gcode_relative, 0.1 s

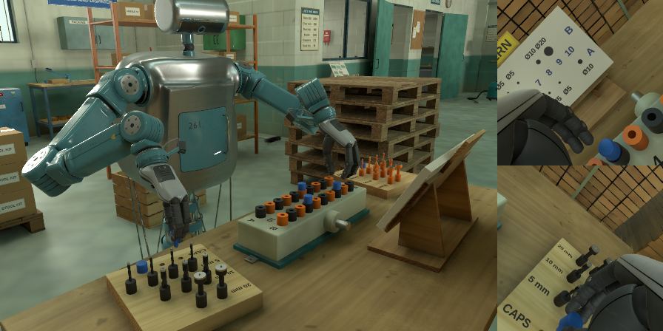R 479 -383 896, 0 0 -100, 96 -26 0, 12, tips 15 33 123, 23 60 125, 6 61 125. L 598 59 937, 0 0 -100, -100 3 0, 27, tips 14 -25 124, 24 -66 125, 7 -68 126. Base. Camera 1075 -812 1238, -65 71 -28, 74 67 -2

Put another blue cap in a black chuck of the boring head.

T1 G91 G1 X3.0 Y13.7 Z6.2 A0.0 B0.2 C0.8 S0.0
T2 G91 G1 X-6.7 Y21.0 Z2.1 A0.0 B0.1 C-0.2 S28.9
